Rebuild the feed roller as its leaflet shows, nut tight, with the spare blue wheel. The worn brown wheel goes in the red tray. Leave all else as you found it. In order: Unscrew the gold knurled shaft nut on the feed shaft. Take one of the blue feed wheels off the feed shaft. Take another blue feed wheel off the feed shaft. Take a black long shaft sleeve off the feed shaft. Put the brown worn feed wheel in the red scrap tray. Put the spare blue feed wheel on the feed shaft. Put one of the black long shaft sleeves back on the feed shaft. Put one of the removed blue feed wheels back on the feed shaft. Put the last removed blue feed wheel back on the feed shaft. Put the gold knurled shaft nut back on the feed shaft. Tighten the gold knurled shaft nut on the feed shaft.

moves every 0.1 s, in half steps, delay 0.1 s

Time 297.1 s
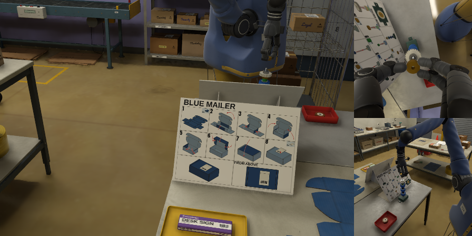C528 R608619622500600500551500586023t500475658i515519660m485520660e518506682

R502536505
R503526504
R501516503
R501512503
R500512504
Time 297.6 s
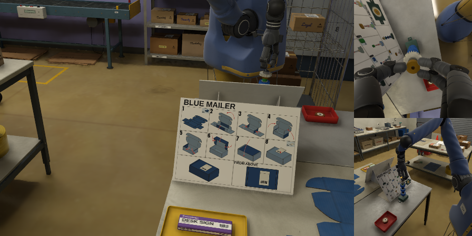C528 R608628622500600500551500586023t500475658i515519660m485520660e518509678

R500508504
hold
R501496503
hold
Rt500502499i500498499m500498499
Rt500501500i500499500m500499500
